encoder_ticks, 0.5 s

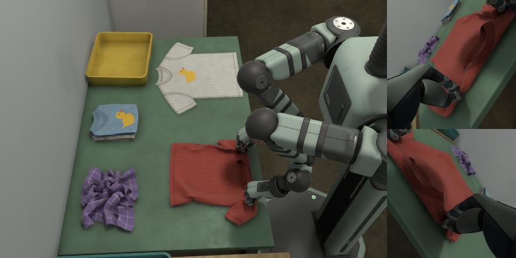R joints 91 -23 22 132 84 66 77, 328 -102 801, 9 1 -100, 98 20 9, 0, tips 13 32 105, 18 43 106, 6 42 106, -10 39 103. L joints 90 -23 23 131 85 66 76, 325 91 799, 9 -2 -100, -97 22 -9, 0, tips 13 -30 105, 18 -42 105, 6 -42 105, -11 -38 103. Torso joints 764. Base. Camera 538 678 1920, -2 -62 -79, -100 5 -1
3080,1782,2297,3550,3008,2794,2925,0,13,32,105,18,43,106,6,42,106,-10,39,103,3071,1783,2314,3540,3020,2798,2912,0,13,-30,105,18,-42,105,6,-42,105,-11,-38,103,764,0,0,2048

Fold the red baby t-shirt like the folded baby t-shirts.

3077,1774,2293,3552,3019,2791,2944,46,12,8,104,18,70,105,4,65,106,-11,64,103,3088,1780,2312,3546,2977,2796,2881,47,13,-9,104,17,-69,105,4,-69,105,-12,-68,103,763,0,0,2048
